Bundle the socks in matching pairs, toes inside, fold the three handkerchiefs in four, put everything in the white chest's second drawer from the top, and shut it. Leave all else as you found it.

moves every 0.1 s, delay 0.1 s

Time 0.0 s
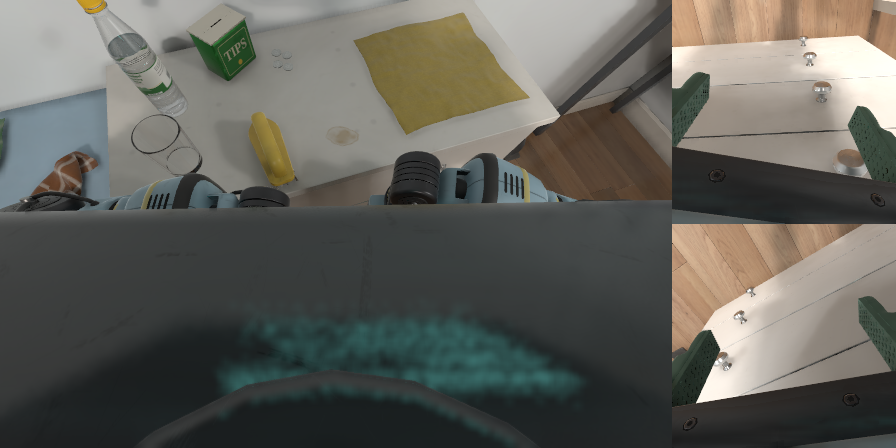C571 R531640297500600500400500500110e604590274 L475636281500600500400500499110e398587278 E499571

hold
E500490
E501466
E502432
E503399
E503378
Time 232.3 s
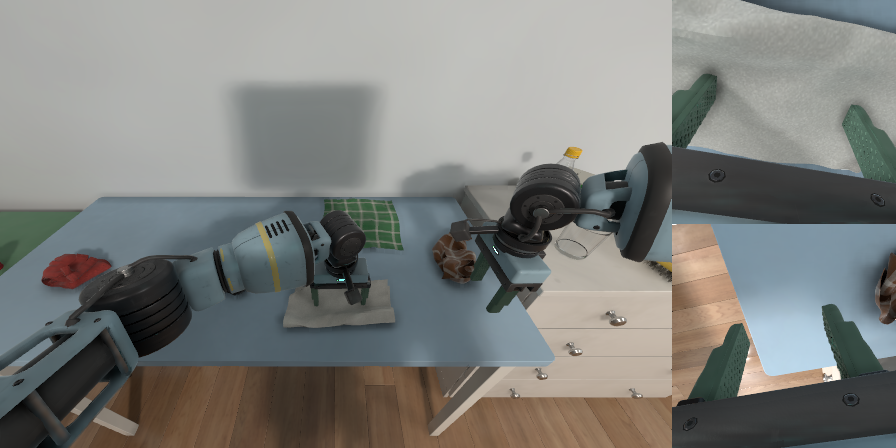C540 R570601320500600500500500600058e624525269 L503633336500600500400500499100e438572296 E500540

L499502497500511500500
L499502497500511501500
L500502497500512501500
L500502497500512500500
L499502497500512500500
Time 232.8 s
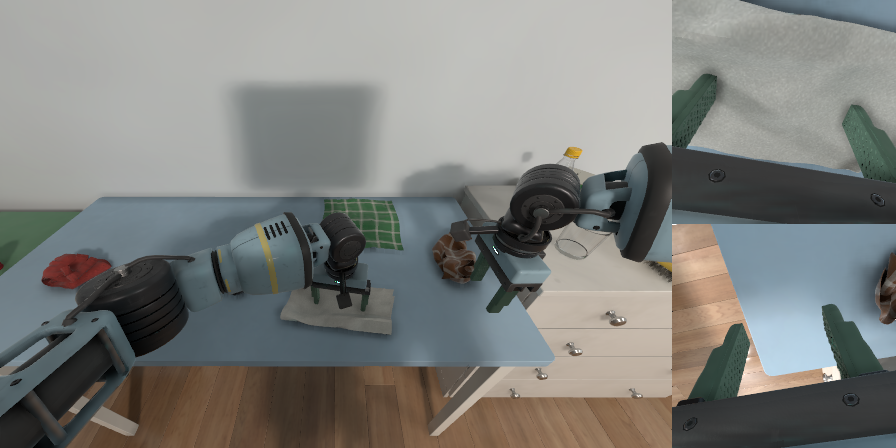C540 R570601320500600500500500600058e624525269 L503633335500600501402500520100e436572296 E500540

L499502497500512501500
L499502497500512501500
L499502497500512501500
L499502497500512501500
L499503497500511501500
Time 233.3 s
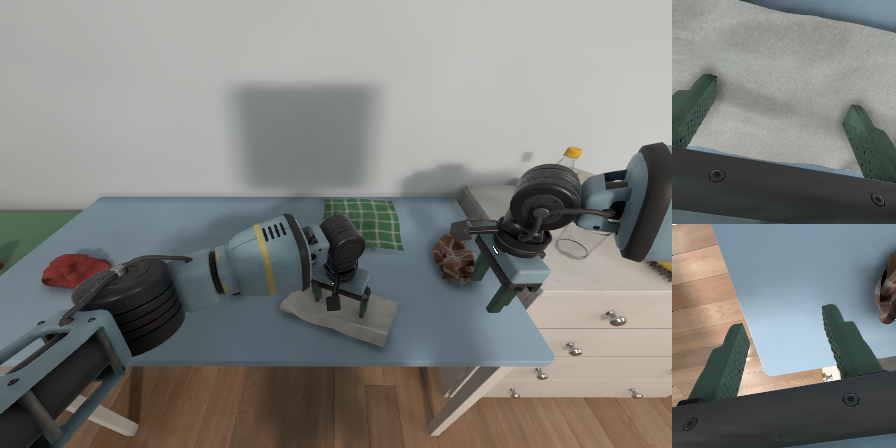C540 R570601320500600500500500600058e624525269 L503633334500600501408500540100e435572296 E500540

L499502497500511500500
L499502497500512501500
L499502498500512501500
L499502498500512501500
L499502497500512501500
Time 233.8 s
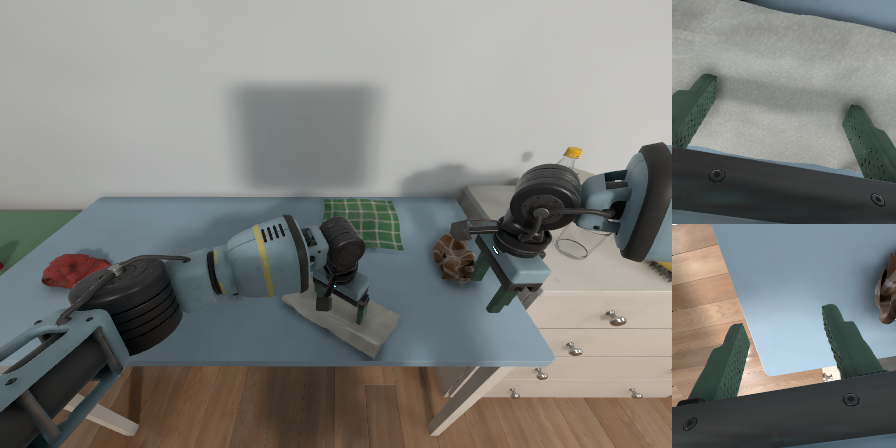C540 R570601320500600500500500600058e624525269 L503633332500600501419500558100e435572296 E500540

L499502497500512501500
L499502498500512501500
L499502498500512500500
L499502497500512500500
L499502497500512501500
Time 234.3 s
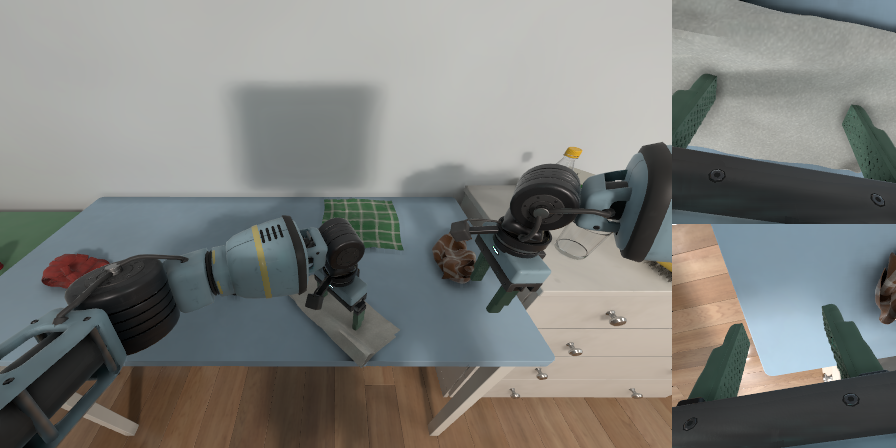C540 R570601320500600500500500600058e624525269 L503633331501600500433500574100e434571296 E500540

L500502497500512501500
L500502498500512500500
L499502498501511500500
L499502498501511501500
L499502497500512501500
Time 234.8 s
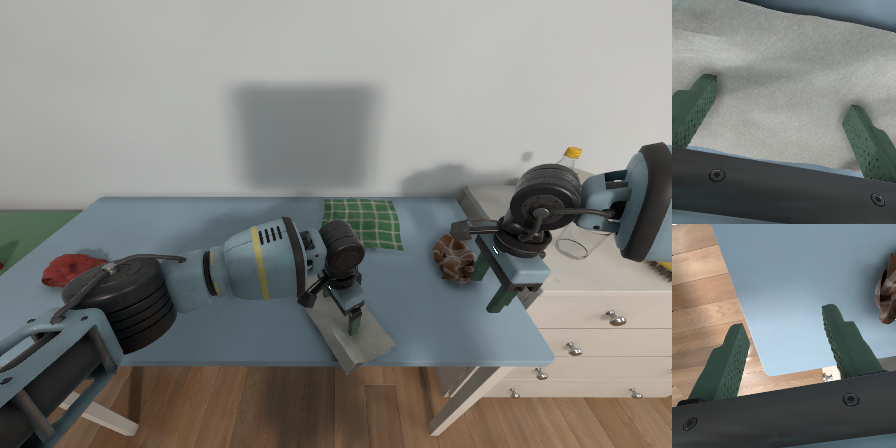C540 R570601320500600500500500600058e624525269 L503633330501600501450499587100e433571296 E500540

L499502497500512500500
L499502498500512500500
L499502498500512501500
L499502498501512501500
L499502497501512500500
